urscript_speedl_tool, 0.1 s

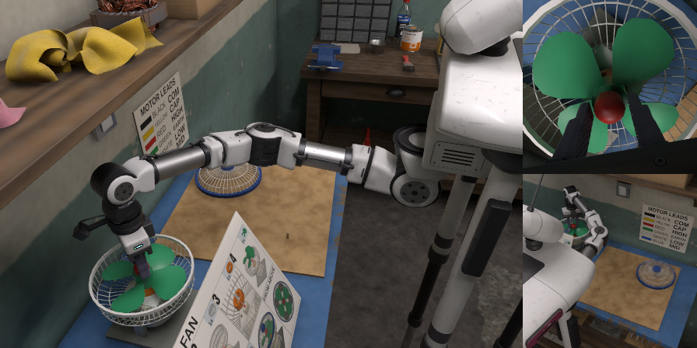R -282 668 584, 1 100 0, -54 1 84, 40. Base. Camera 850, -2 59 80, 100 3 0

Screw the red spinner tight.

speedl(in_tool([0.000, 0.000, 0.000, 0.00, 0.00, 0.00]), a=5)
rq_move(255)
set_base([0.000, 0.000, 0.00])
